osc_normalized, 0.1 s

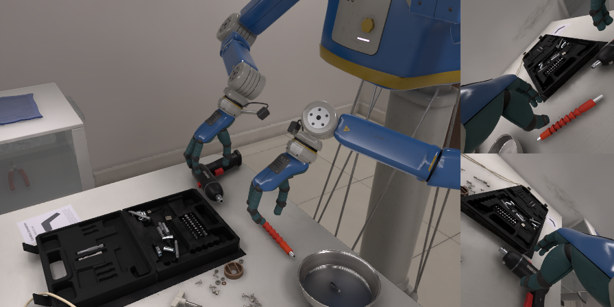R 432 -106 84, -1 1 -100, 100 3 -1, 62, tips 15 8 125, 22 85 126, 4 85 126. L 392 120 78, 0 0 -100, -100 -10 0, 30, tips 15 -25 124, 21 -69 125, 4 -69 125. Base. Camera 758 751 620, -35 -80 -48, -91 40 0

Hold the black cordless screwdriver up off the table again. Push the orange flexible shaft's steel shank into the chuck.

[0.008, -0.049, -0.006, 0.000, 0.000, -0.009, -0.29, 0.000, 0.000, 0.000, 0.000, 0.000, 0.000, 0.000, 0.000, 0.000, -0.015, -0.112, -0.033, 0.000, 0.000, 0.000, 0.39, 0.000, 0.000, 0.000, 0.000, 0.000, 0.000, 0.000, 0.000, 0.000, 0.000, 0.000, 0.000]
